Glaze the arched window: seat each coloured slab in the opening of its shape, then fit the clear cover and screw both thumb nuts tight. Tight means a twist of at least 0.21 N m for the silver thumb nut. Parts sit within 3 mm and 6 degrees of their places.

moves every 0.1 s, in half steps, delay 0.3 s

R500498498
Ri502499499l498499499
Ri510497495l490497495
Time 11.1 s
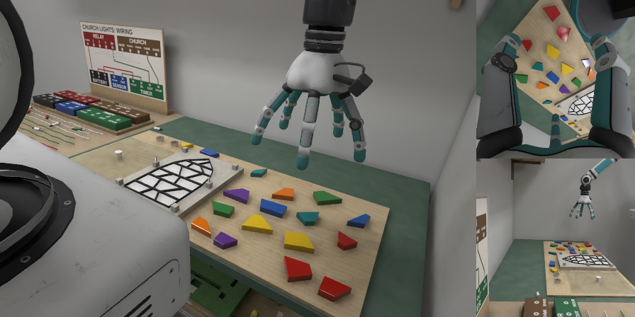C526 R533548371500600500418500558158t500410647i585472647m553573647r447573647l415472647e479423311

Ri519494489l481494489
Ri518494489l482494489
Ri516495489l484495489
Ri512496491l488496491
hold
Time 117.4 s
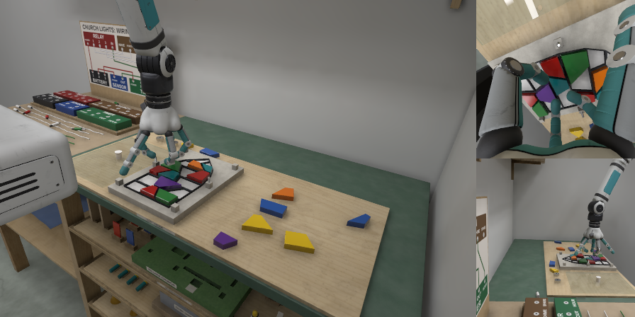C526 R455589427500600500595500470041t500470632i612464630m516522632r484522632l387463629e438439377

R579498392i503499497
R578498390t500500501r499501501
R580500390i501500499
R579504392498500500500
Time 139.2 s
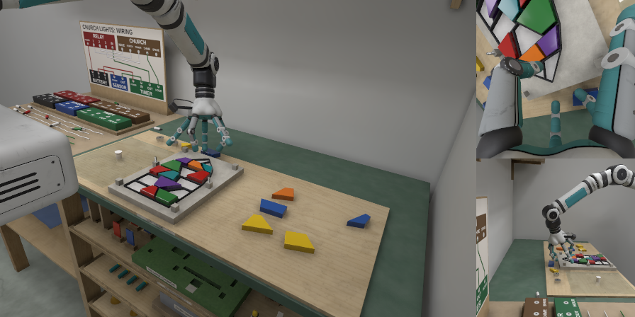C526 R480593459504592460551533579075t500454647i612464630m527536647r473537647l389464631e448483401

R500512496
R500518496
R500518496
R500516498
R500510498
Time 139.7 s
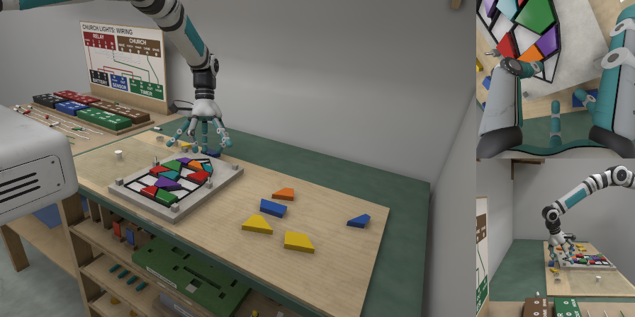C526 R480594459504591460551533579075t500455647i612464630m527536647r473537647l389464631e448484401

R502504500
R504502500
R504502500498500500500m501503500
R504502502m501504500
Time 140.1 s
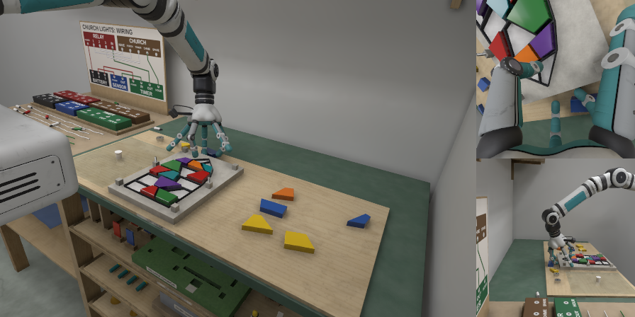C526 R480598459504591460551533579074t500455647i612464630m526535647r473537647l389464631e448486402

R504502502m501505500
R504502500m502506501
R504502500
R504502502m503507501
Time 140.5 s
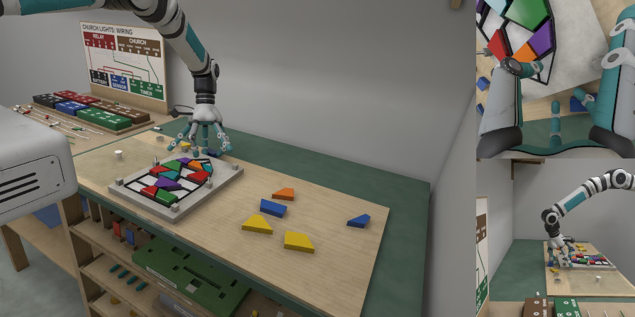C526 R480598460504591460551533580072t500454647i612464630m525533646r473537647l389464631e448488402

R506502502
R504502500m503507501
R502502498m503507501
hold
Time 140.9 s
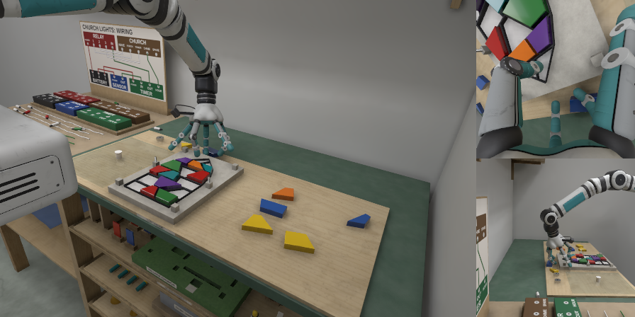C526 R481598461504592460551533580073t500454647i612464630m525534646r473537647l389464631e448490402

R500502492
R497500490m503506501
R498490492
R498478494
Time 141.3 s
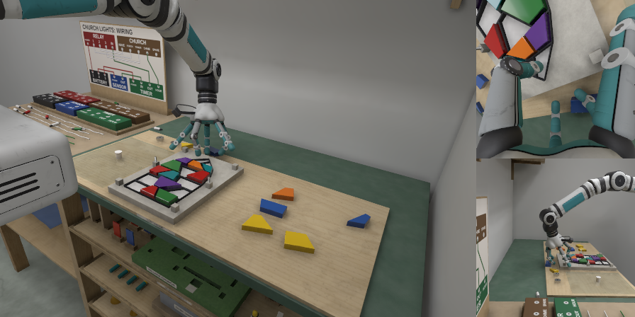C526 R481598461504592460551533580074t500455647i612464630m526536646r473537647l389464631e449491402

R500462496m500499500
R500452496m499496500
R500454496m498495500
R502462496
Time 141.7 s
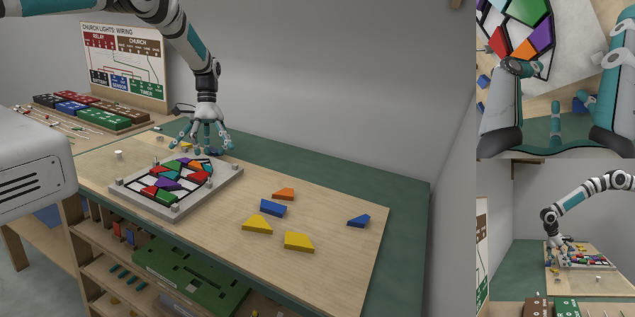C526 R481597461504591460551533579078t500455647i612464630m528541647r473537647l389464631e448488402

R502474498m499498499
R500486496
hold
R500496498
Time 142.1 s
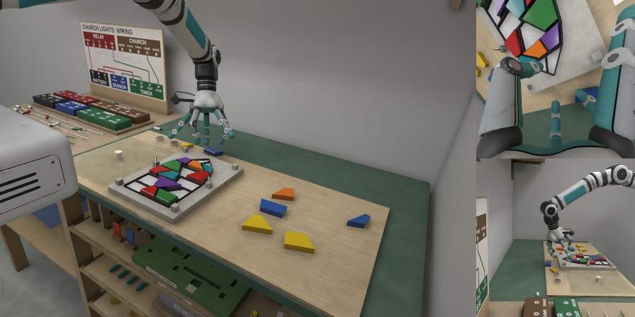C526 R481587461504591459551533579075t500454647i612464630m527537647r473537647l389464631e448482401

hold
hold
R500498496502494500500t500503498i501500499m499499500r501498499l498499498
R500498498502484500500t500506494m497496496r503496495
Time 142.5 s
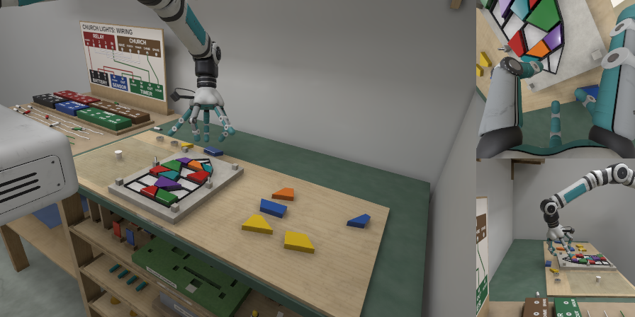C526 R481585461504591459551533579075t500454647i612464630m526536646r473537647l389464631e448481401

R500496504506462502500t500509490m495493492r505493491
R501498510508438504500t500510489m494492489r506492489
R501496512510422503500t500510492m494492490r506492491
R501498510510416505500t500502497m498497494r502497494
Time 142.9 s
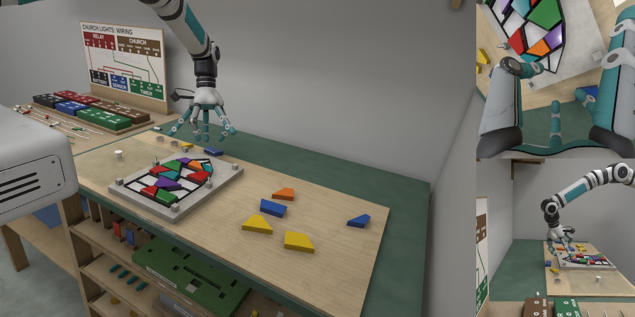C526 R481585461506591460547533582069t500458645i611464631m525535645r475535645l389464631e447480400

R503496510510414507500m498497497r502497497
R503496512509412510500t500498500r501498499
R503496514507412512500t500501498
R503498512505414512500t500504498
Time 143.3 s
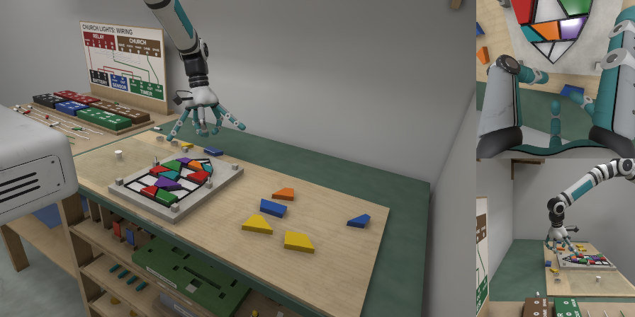C526 R482585464519594471504528596047t500469634i611464631m519526634r481526634l389464631e443470398

R505498512505416512500t500502499m499498499r501499499l499500499
R505496512503418512500m499499500r501500500l498500498
R505498512499420512500t500498501m500499500
R505498512497420512500t500502499i501500499m499498499r502498499l499500499
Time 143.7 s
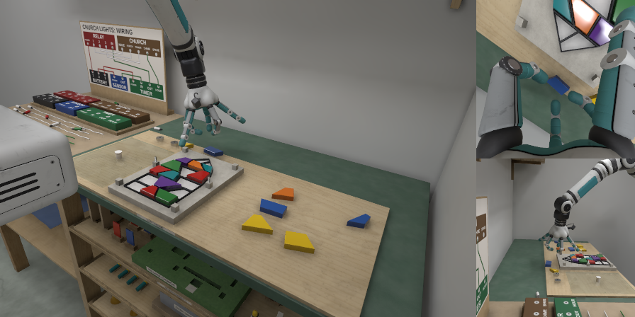C526 R482585467524597492443521579045t500468633i611464631m517524632r483524632l389464631e443462394

R505498512497420510500t500505498i498501502m497496498r503495498l502500502
R505496512495418510500t500499500m500501501r499500501
R505498514493416510500t500500501i503499497m501502501l496499496
R505502514492414508500
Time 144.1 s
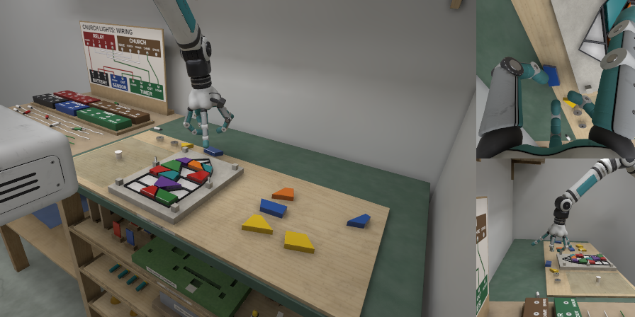C526 R483585471515599505404513525043t500469633i611464631m517523632r484523632l390465632e445461392

R505516514490416507500
R503538514490420505500i504498496
R503556512492436504500
R502560506496462502500i503499497
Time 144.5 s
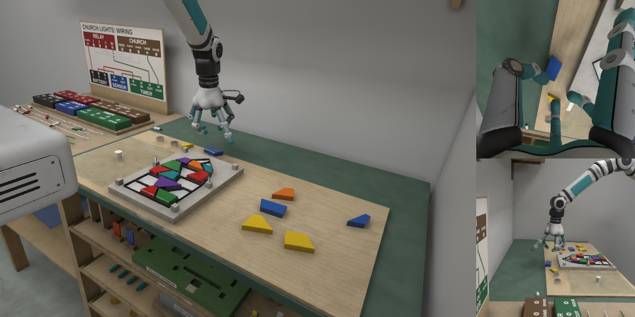C526 R483586475504600506407506463041t500471633i610465632m517523632r483523633l389464631e449465393

R502544500498482500500i501500499
R500520496
R498504496
hold
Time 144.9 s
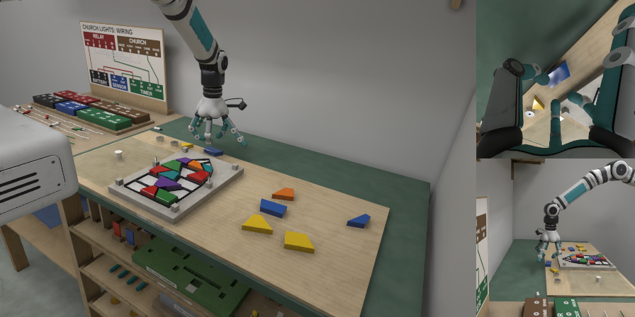C526 R484596478500600500433500426042t500471633i613463629m517523632r483523633l387464629e451478398

hold
R502496498
R502490498
R500480498
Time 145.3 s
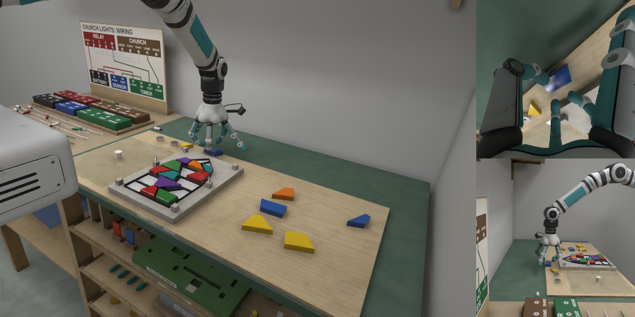C526 R484599478500600500435500424042t500471633i611464631m517523632r483523633l387464629e451480399

R498460498500500498500
R496450498498500496500
R496476500496500496500
R496518498496502496500
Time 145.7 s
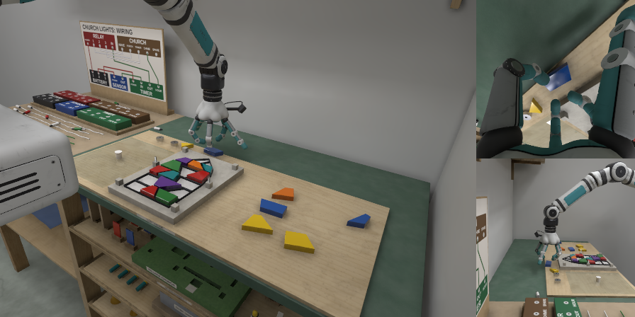C526 R484598478500600500435500424042t500471633i611464631m517523632r483523633l387464629e451479398

R498540498
R500538498
R502520498
R502506496
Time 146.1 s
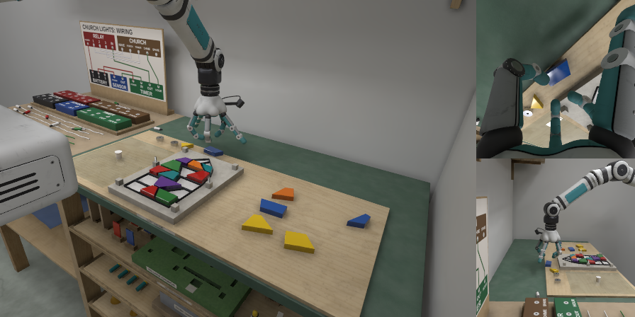C526 R483594478503600497435500424042t500471633i611464631m517523632r483523633l387464629e449477399

hold
hold
hold
R500504498
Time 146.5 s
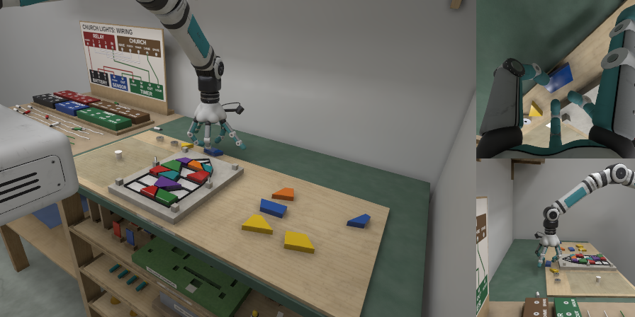C526 R483600478503600497435500424042t500471633i611464631m517523632r483523633l387464629e450481400

R500510496500498500500
R500516496
R500518496
R500514496
R502506498
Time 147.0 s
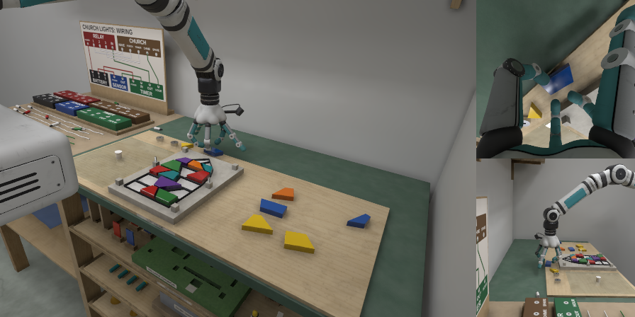C526 R483601478503600497435500424042t500471633i611464631m517523632r483523633l387464629e450482400

hold
R500500498
hold
hold
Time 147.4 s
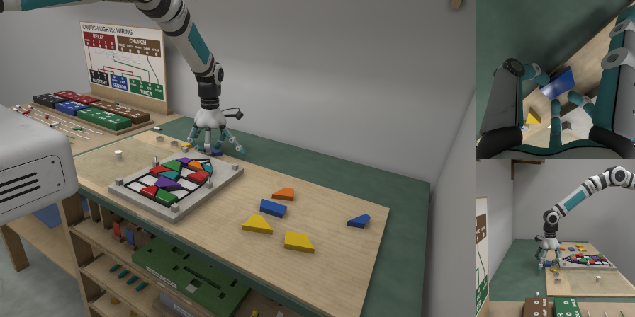C526 R483604478503600497435500424042t500471633i611464631m517523632r483523633l387464629e450484400

Rt500502500m499499500r501499500
Rt500506500m497496500r503496500
Rt500509500m495493500r505493500
Rm494491500r506492500
Rt500499500m500499500r501499500
Rt500501497i500500499m500498497r501498497l502500502
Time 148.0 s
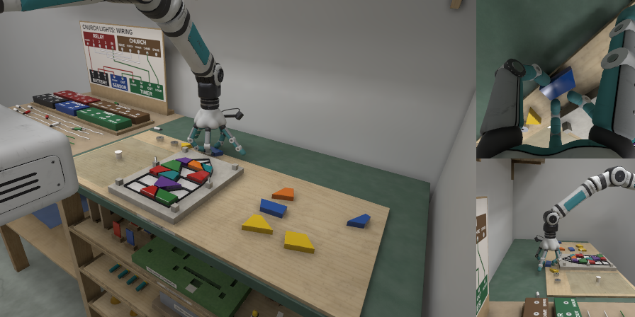C526 R483604478503600497435500424038t500474633i611464631m516522632r484522633l387464629e450485401

Rt500503496i497501502r501498496l506501505
Rt500505498i496501503m499497498r501497498
Rt500504499i497501502l506502505
Ri499500501l506502505
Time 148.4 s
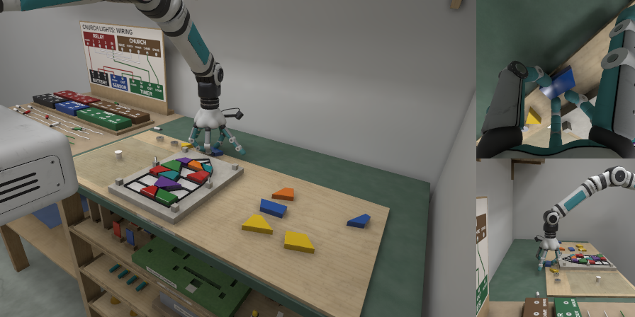C526 R483604478503600497435500424032t500476634i611464631m513519634r487519634l387464629e450485401

Rr500496498l506502505
Rl506502504
hold
R502496496l504501502
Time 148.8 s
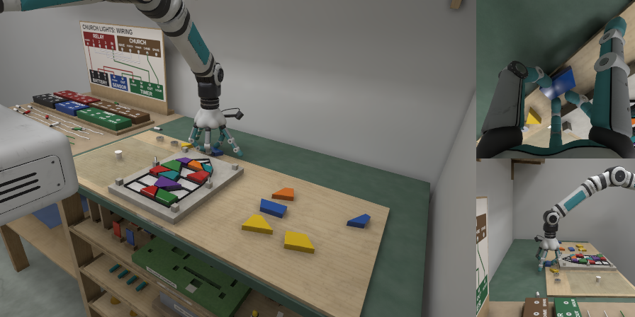C526 R483604478503600497435500424031t500477632i602467638m514520633r487520633l394465635e450485401

R500490496l503501502
R498476494
R487446477500498500500
R474422455
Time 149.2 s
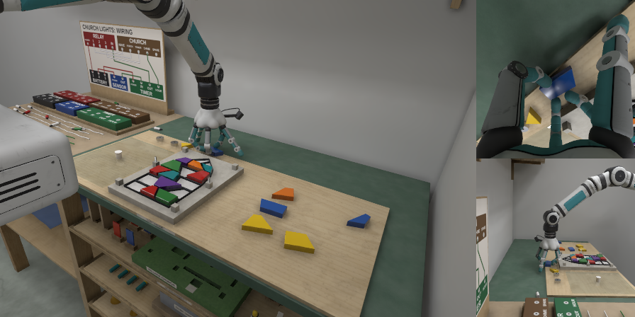C526 R483604478503600497435500424031t500477633i604466637m514520633r487520633l400467639e450484400

R454432428500496500500
R439460409500494500500
R433482397500494500500
R430492391498494500500i499500500m501497499r500496499
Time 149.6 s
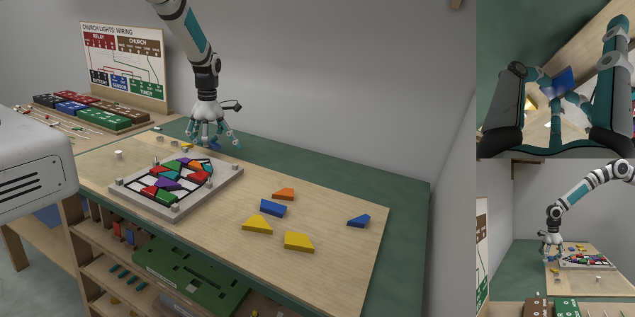C526 R480594473503600497436500423031t500476633i604466637m513519633r486519633l403468641e448472397

R428498388498494500500
R426498388498494502500
R428498386498494502500i496502503r499496498
R428498388500494500500i494502504
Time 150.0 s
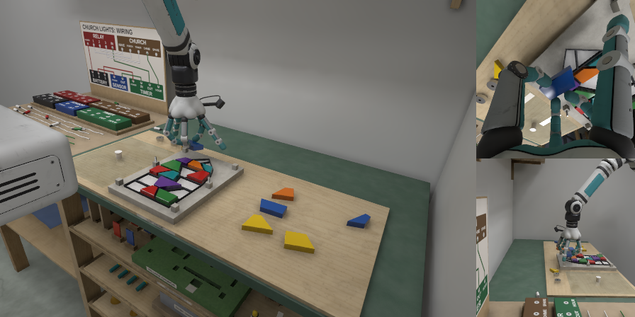C526 R466589452504600498439501420031t500476633i604466637m513519633r486519633l403468641e442452388

R430502391500494500500
R435506397498494502500
R452518422498494502500
R472526455
